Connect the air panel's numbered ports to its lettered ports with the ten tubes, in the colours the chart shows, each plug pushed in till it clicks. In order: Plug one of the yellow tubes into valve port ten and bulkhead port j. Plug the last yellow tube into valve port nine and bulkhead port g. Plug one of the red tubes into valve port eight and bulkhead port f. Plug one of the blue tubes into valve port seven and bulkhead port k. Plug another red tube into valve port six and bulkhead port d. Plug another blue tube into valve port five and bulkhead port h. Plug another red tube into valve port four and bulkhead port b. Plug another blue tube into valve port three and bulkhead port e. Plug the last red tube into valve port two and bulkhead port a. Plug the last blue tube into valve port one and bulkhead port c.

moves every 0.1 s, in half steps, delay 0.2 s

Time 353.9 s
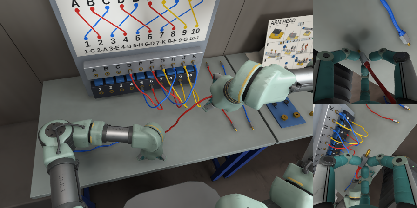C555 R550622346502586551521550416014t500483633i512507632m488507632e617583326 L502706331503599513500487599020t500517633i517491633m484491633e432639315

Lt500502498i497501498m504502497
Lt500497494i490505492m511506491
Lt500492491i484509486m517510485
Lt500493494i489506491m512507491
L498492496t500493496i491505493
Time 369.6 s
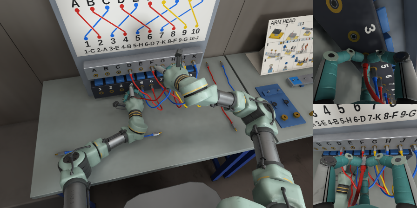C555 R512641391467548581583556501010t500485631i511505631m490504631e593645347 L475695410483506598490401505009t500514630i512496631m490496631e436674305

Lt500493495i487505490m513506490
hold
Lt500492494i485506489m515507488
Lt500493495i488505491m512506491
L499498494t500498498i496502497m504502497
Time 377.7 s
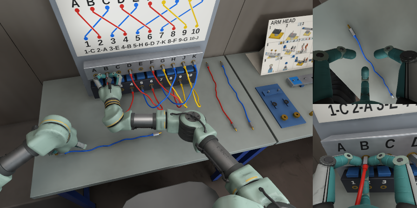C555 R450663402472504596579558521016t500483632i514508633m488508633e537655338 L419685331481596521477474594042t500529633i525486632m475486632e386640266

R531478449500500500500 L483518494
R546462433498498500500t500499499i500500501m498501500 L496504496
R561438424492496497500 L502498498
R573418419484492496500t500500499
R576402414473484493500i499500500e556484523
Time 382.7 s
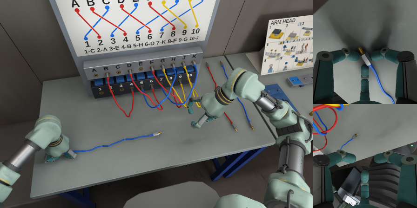C555 R542666351454589496552523418042t500471632i525515633m475514633e625650333 L405712329487599497476500597027t500522632i519489632m482490631e388652265

Lt500495500i496503500
Lt500496500i496502500m503502501
Lt500501500i501500500m504502500
Lt500500499i498501499m502501499
Lt500498498i496503497m504502497
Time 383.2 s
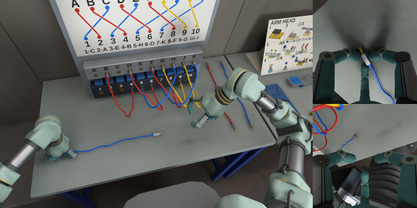C555 R542666351454589496552523418042t500471632i525515633m475514633e625650333 L405711329487599497476500597020t500518633i516491633m485491632e388652265

Lt500496498
L500498498
L502490498i498502499m502503498
L504478500m502503499
L510456499502500500500
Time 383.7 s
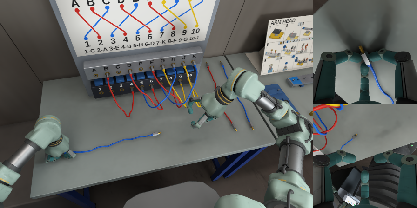C555 R542666351454589496552523418042t500471632i525515633m475514633e625650333 L405712329487599497476500597016t500518632i513492631m487491631e388652265

L520432500504500502500t500496498i499503499
L536404501510500503500
L553382503516500504500i498503499m502503499
L567364504523500506500
R498498496 L575354503525500506500
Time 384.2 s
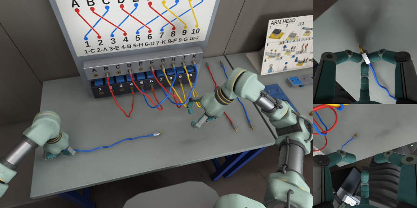C555 R541666351455589496552523418042t500471632i525515633m475514633e625650333 L408702330486599499476497597015t500517632i512492631m488492631e387646266

R485502495 L577350505525500506500t500495497i497504498m503504497e510416537
R467506493 L577348505525500506500t500494497i497505497m504505497e518410540
R443512489 L575348505527500505500e524402540
R424516485 L573346503527500507500e530392537
R410518483 L571344503527500505500
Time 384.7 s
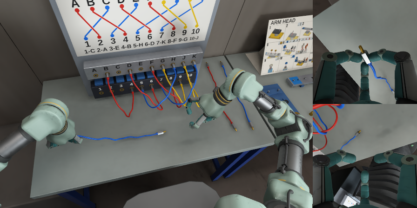C555 R539666351454589496552523417042t500471632i525515633m475514633e623650334 L424670332481597518477478595014t500517632i512492632m488493632e388629271

R406520483 L568348501527500505500
R408518483 L564356502525500506500
R414516484 L558370500523500506500
R432512486e431522517 L546400502516500502500
R451508491 L532432501512500501500
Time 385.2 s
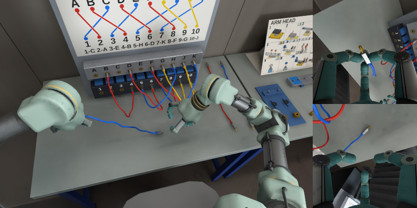C555 R520671348455589495552522418042t500471632i525515633m475514633e607654341 L439637334476590537479458588014t500517632i512492631m488493632e395603277

R473504495 L516464498i498505498m503505496
hold
L502494498
R502498496
hold
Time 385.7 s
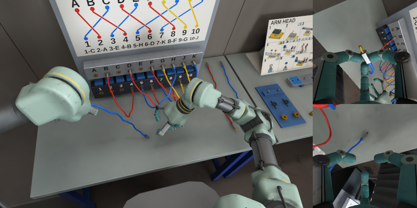C555 R510673346455589496552522418042t500471632i525515633m475514633e596657343 L445622334475586545479450584014t500517632i512492632m488493632e400592278

R502500498
R496512500504502496500
R490530503507502489500 Li499505498m502506496
R480558504512502479500
R475580506515504472500
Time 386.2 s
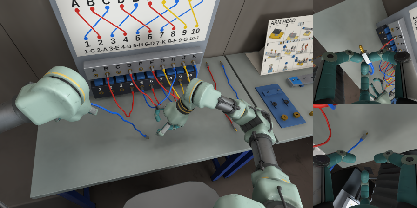C555 R510674346456590497552523418042t500471632i525515633m475514633e595657343 L445622334475586545479450584014t500517632i512493632m488493632e400592278

R467596509519504466500
R463602510521504464500e420530500
R461594508519504468500
R458578504516502474500
R458556502511502485500
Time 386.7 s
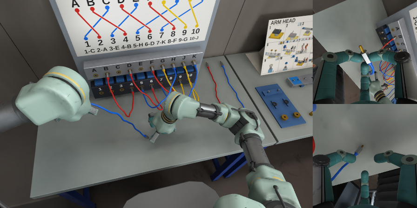C555 R504692349475596508554521419042t500471632i525515633m475514633e585660344 L445622334475586545479450584014t500517632i512493632m488493631e400592278

R460536500
R468520499502500498500
R478512498 L504496498
R488504499
hold
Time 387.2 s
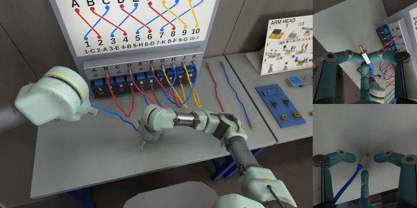C555 R495705350487598515556520419042t500471632i525515633m475514633e571665343 L445622334475586545479450584014t500517632i512493632m488493631e400592278

hold
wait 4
R504496498
hold
hold
hold
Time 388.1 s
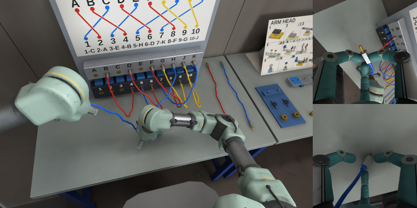C555 R494705350487598515556520420042t500471632i525515633m475514633e569666342 L445622334475586545479450584014t500517632i512493632m488493631e400592278

Rt500505500i496497499m504498500
Rt500512500i489493499m510494500
Rt500512500m510494500
Rt500510500i490494500m511494500
Rt500508500i491495500m509495500
Rt500507500i496498500m505497500
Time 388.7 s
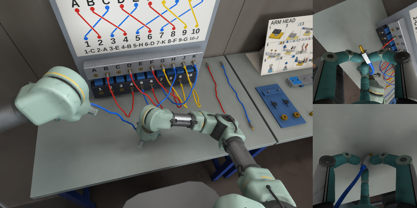C555 R494705350487598515556520420019t500483632i515509632m484509633e569666342 L445622334475586545479450584014t500517632i512493632m488493631e400592278

Rt500498499i497499498m503498497 Lt500493496m502506498
Rt500503495i490495492m510494491
Rt500504494i488494490m512492489
R502490498t500506494i490494492
R504478500t500506495m510495493
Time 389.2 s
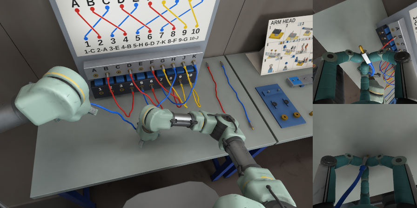C555 R494705350487598515556520420011t500485631i511506631m489506631e569666342 L445622334475586545479450584014t500517632i512493632m488493632e400592278

R508460499t500506496
R516446500498498498500e506460516 L504500498
R531432505496496496500e516444521 L510516499496500500500
R545424508493494495500m509494493e528434521 L516538502492500499500
R561420512491492493500e544424522 L529574505486500497500
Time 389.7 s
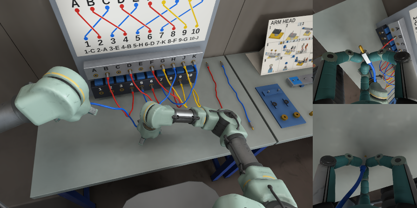C555 R495699350487598514557519420010t500485630i510505631m489506631e570661344 L445622334475586545479450584014t500517632i512493632m488493632e400592278

R570418513491490491500e546422518 L537602509482500496500
R574418515489488489500t500507496i490494492m511493492 L545628510475500494500
R574418513489488489500t500509494i488493490m513492490 L547638512473500495500e523590572
R574420513489490489500t500510493i486492488m514491488 L549644511473500493500
R569424511491490489500t500509494i488493490m512493490 L549646511473500493500
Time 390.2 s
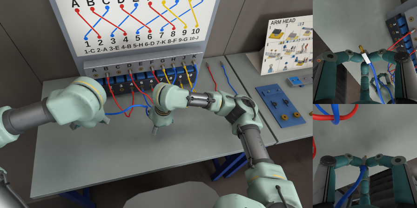C555 R509682353493599507563510423010t500485630i510505631m489505631e579645349 L452643336478592533478463590014t500517632i512493632m488493632e403600286

R559436508491490491500t500507496i491494493m510494493 L549644511473500493500
R547448506493492493500t500506497m509495494 L549644511473502495500
R528468503e514474499 L547644512475500494500e543622546
R514482501t500506496m509494494e504492500 L547644512475500494500
Ri492494493 L541634510477500494500
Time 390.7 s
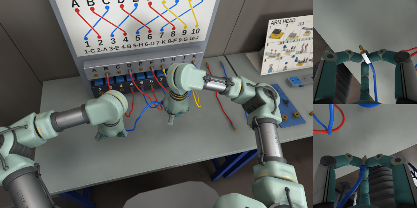C555 R522668355499600500569501428010t500485630i510505631m489505631e590629349 L463676339482598512477484596014t500517632i512493632m488493632e409621300

L533618507481500494500
L522596504487500495500
L514572501
L506548499
L502528498
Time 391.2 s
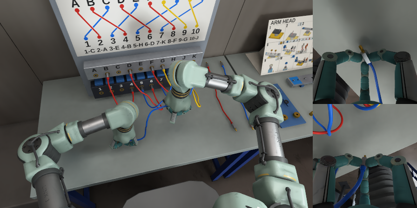C555 R523667356500600500569500428010t500485630i510505631m489505631e591628349 L471705341487599497476500597014t500517632i512493632m488493632e419648306

L500514498
hold
hold
hold
hold
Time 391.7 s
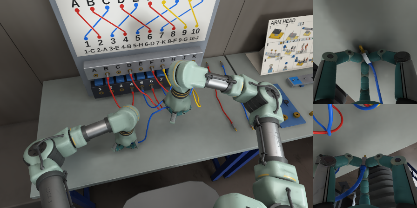C555 R523667356500600500569500428010t500485630i510505631m489505631e590628349 L471709341487599497476500597014t500517632i512493632m488493632e419651305

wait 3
Ri492494493m508493494
hold
hold
Lt500497497i500503499m501503498
L498496498t500501500i499500500m501500500
L496496496t500502500i501499500m499499500
Lt500503500i503498500m497498500
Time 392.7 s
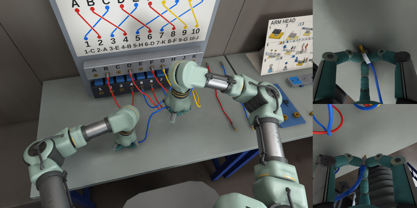C555 R523667356500600500569500428010t500485630i510505631m489505631e590628349 L471709341487599497476500597014t500517632i512493632m488493632e419651305

L496498496t500503500i504498500m495498501
L496496496t500511500i511495500m488494500
R500496498 L489488495t500510501i512494500m489494500
R500492498 L483474494500502498500t500507500i509495500m491495500
R502482498i492493493 L473450489503506492500
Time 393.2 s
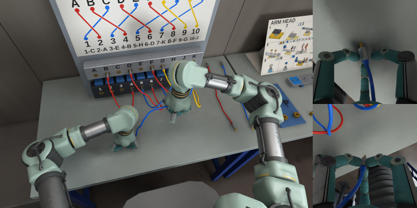C555 R523667356500600500569500428010t500485630i510504631m489505631e590628349 L470709340487599497476500597034t500528633i520488632m480488632e418651304

R506472497e504472498 L464426485506512481500e444480461
R510460499e508456495 L462402478515524464500t500499500e419490431
R510454499 L461388474519534450500e409508408
R508456499 L461382474527540441500
R506466497 L465388475530542441500
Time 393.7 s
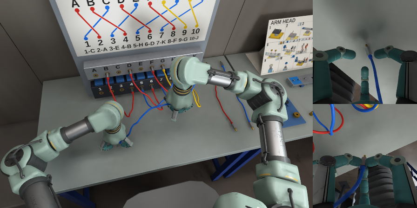C555 R524662356500600500569500428010t500485631i510504631m489504631e591623348 L464695338501600503485497599042t500529633i525485632m475486632e409647298

L474408480527534451500
R504490500 L483432486523524464500
L493462493512514479500
hold
hold
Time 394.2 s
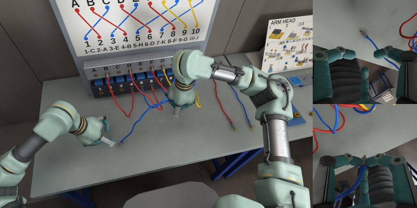C555 R525657356500600500569500428010t500484631i510504631m489504631e593617347 L458674334540590518507478597042t500529633i525485632m475486632e393651277

hold
hold
hold
hold
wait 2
L502498498
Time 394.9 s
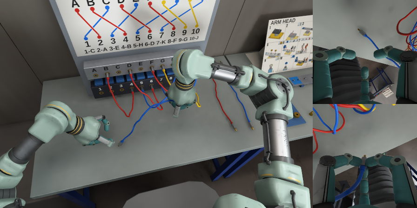C555 R525657356500600500569500428010t500484631i510504631m489504631e593617347 L458674334542589518508477597042t500529633i525485632m475486632e393651275

Rt500508496i493493493m507493494
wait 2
L504512500499498508500
L508530503496494516500
L515556507493490531500
L517578512492486541500
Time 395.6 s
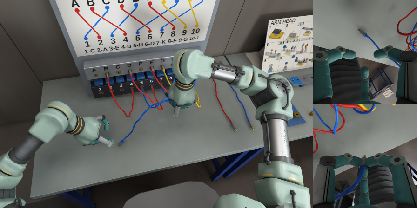C555 R525657356500600500569500428010t500484631i511503630m489504631e593617347 L458674334541589518508477597042t500529633i525485632m475486632e393651276

L521596514491484551500
L524602516491482553500e566514578
L528594517492484547500
L530578519493488535500
L532558521496492522500
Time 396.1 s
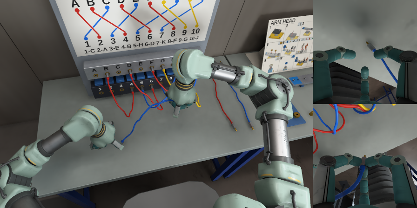C555 R525657356500600500569500428010t500484631i511503630m489504631e593617347 L461692337511599513503486599042t500529633i525485632m475486632e401652288

L532540519
L526524516
L519514510
hold
hold
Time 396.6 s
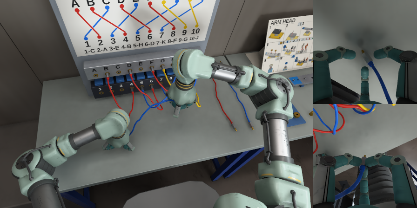C555 R525657356500600500569500428010t500484631i511503630m489504631e593617347 L467706341493599510499490599042t500529633i525485632m475486632e413656298

Rt500508494i493495494
hold
hold
hold
hold
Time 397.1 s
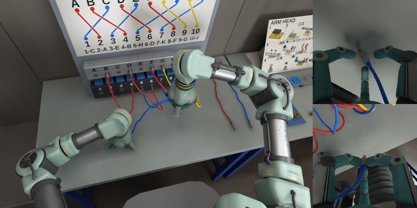C555 R525657356500600500569500428010t500485630i510503630m489504631e593617347 L468707342493599510499490599042t500529633i525485632m475486632e414657299

hold
L498496498
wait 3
L502498498t500495500i497502500m503502500
Lt500488500i490506500m510506500
Lt500488500
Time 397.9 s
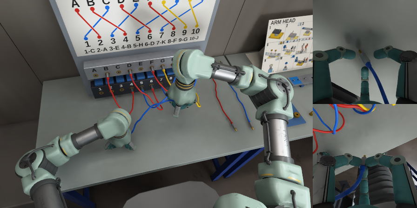C555 R525657356500600500569500428010t500485630i510503630m489504631e593617347 L468707342493599510499490599042t500529633i525485632m475486632e413657299

Lt500490500i490506500m510506500
Lt500492500i491506500m509505500
Lt500494500i496503500m504502500
Lt500504500i501500500
Lt500498496i494504495m507504494
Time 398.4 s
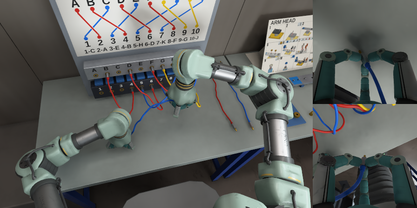C555 R525657356500600500569500428010t500485630i510503630m489504631e593617347 L468707342493599510499490599013t500514633i513492633m487493633e414657299

Lt500493493i487508489m513508489
Ri494495495m507492494
L500496498i489506492m511506492
L500488498i489506492
R500496498 L500476498t500492495i488507491
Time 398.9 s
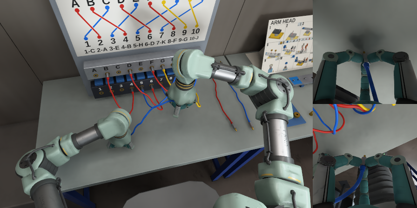C555 R525657356500600500569500428010t500485630i510503630m489504631e593617347 L468707342493599510499490599009t500514631i511494631m490495630e414657299

R488492501506498503500 L496460500504498502500m511506492
R470486505516496504500 L488450503510492501500i488507490
R445478509531492509500 L471446511524482502500t500491495m512506492
R421468516545488512500 L452448521539472504500t500491494i487508489e467490475
R400462522555484513500 L431454533557464509500m513507491
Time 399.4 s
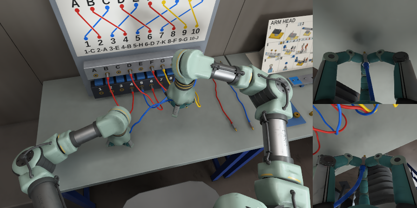C555 R523656357498600506570505429010t500485630i510503630m488503631e589617348 L467700343492599514497486599009t500514631i511494631m490494630e411651299

R390458525561482512500 L417462540570460513500t500490494i486509488m514507490
R388460527563482510500t500510494i492494494m510492492 L412470545576464515500t500489493i484510486m515508489
R396462526563482508500t500511493i491493492m511491490 L416476546574474515500
R411466531559484506500t500512492i489492490m513491488e416542500 L428482547568486514500
R425470533555484505500 L440488548564494514500
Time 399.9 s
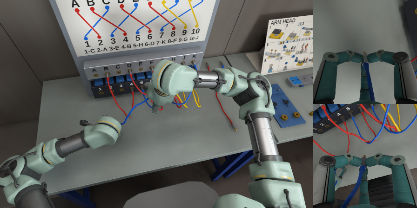C555 R502648363488590541575536445010t500485630i510503630m488503631e575617349 L452692351478585548477447582009t500514631i511494631m490494630e404654291

R441474538551486503500 L455494551559502512500
R452478543548486501500 L467500553555508511500t500490493i485509486m514508489
R465482552546486500500 L477504558553516509500
R475486559544486498500 L488510561553520507500
R488488563544488498500 L498514566551524505500
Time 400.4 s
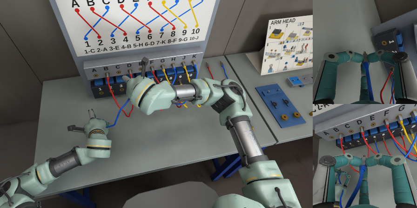C555 R484641373478563574579556476010t500485630i511503630m488503631e559631348 L437689365469548582480412544009t500514631i511494631m490494631e398665276

R498486564542488498500 L510518567549526505500
R512488561538488500500 L529516568543526504500
R527490554530490501500 L548516564534522501500
R542500540522492500500 L572510557522516500500
R549508527514496501500 L587506548
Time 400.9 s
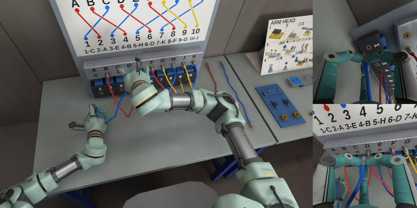C555 R481639387472541587582558499010t500485630i511503630m488503631e562640348 L437691379481517597488402514009t500514631i511494631m490494631e399670273

R544528520512498503500t500509494i494494494m509493492 L592502541e564524562
R534546519515498505500t500508495i495495495m508493493 L590500538m513507490e566520562
R518568520521496506500 L578500535e561514554
R508580521525496506500 L565500530
R500582520527494505500 L547498526
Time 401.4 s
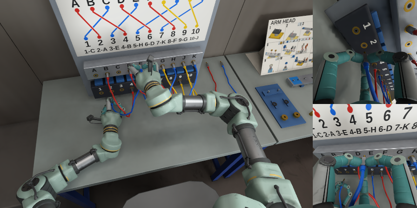C555 R490644395468527591580558511010t500485630i511503630m488503631e577647348 L457693391488507599489401506009t500514631i511494631m490494631e414678286

R496576518524494504500 L534498521
R496558516518496504500 L519498512
R497542514514498503500t500509496i488496492m513496491 L513496507
R497524512510498503500
R499514508 L502496500t500488493i484509487m516509488
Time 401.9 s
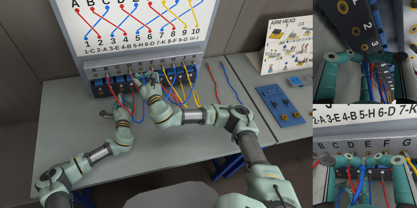C555 R489660400464510593578558524010t500485630i511503630m488503631e581658345 L465694396488507599489401506009t500514631i511494631m490494631e421679291

R500504504i487495492m514494491
hold
hold
hold
R501498508506510501500 L499498508500498500500t500489493i485509488m515509489
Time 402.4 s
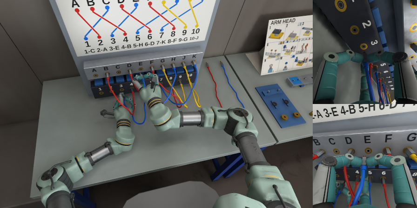C555 R489663402463507593577558526009t500486631i510504631m489505632e581659345 L466694397488507599489401506009t500513631i511494632m490494631e421679291

R500498520510518501500t500508496i488495492m513494491 L496500518500496500500
R497500526510520501500i489495492 L495500529500494502500m514508489
R497498528508518501500t500507496m512494492 L493500529i486508489
R496498524506510501500 L494500525t500490494m514508490
R498496518i489495493 L496500518500498500500
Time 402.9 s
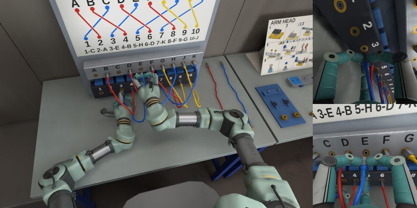C555 R489663405470503595579558523009t500486631i510505632m489506632e577661344 L465694400486507599489401505009t500513632i511494632m490494631e423679293

R498496518502502500500m512494492 L498500516m513508490
R498498518i490495493 L498500516i487508490
R496498522t500507496i488494492m513493491 L496500520
R494498525t500508495i487493491m514492490 L494500525
R494498523t500509495i486493490m515492489 L494500525
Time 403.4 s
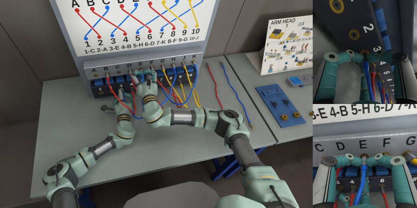C555 R488663410475500597579557520009t500486631i510505632m489506632e573661344 L464694404485506599489401505009t500513632i510494632m490494631e425678295

R494498525t500510494i486492489m516492489 L495500527
hold
hold
Ri485492489m516491488 Lt500489493i486509489m514508490
hold
